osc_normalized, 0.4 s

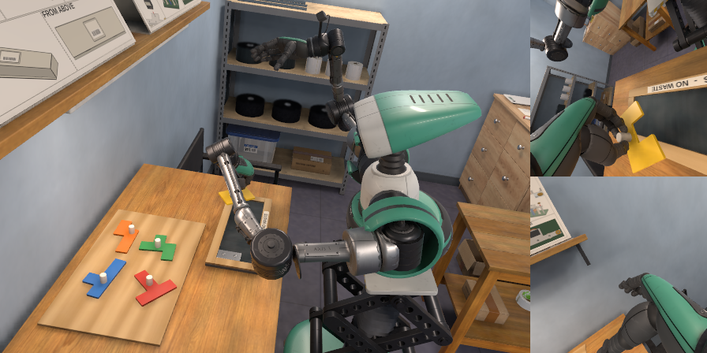R 457 -291 1324, 67 56 -49, 69 -72 11, 96, tips 15 -12 123, 21 106 124, 4 106 125, -13 107 122, -28 104 102. L 490 -107 964, 26 -29 -92, 75 66 0, 9, tips 14 -32 124, 24 -56 125, 6 -55 125, -10 -43 56, -22 -42 51. Base. Camera 370 979 1684, 3 -85 -52, -99 -10 12

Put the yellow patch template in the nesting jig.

[0.000, 0.000, 0.000, 0.000, 0.000, 0.000, -1.00, 0.000, 0.000, 0.000, 0.000, 0.000, 0.000, 0.000, 0.000, 0.000, 0.000, 0.000, 0.000, 0.000, 0.000, 0.000, -0.174, -0.168, -0.010, 0.009, 0.003, -0.713, 1.00, 0.000, 0.000, 0.000, 0.000, 0.000, 0.000, 0.000, 0.000, 0.000, 0.000, 0.000, 0.000, 0.000, 0.000, 0.000, 0.000, 0.000, 0.000]
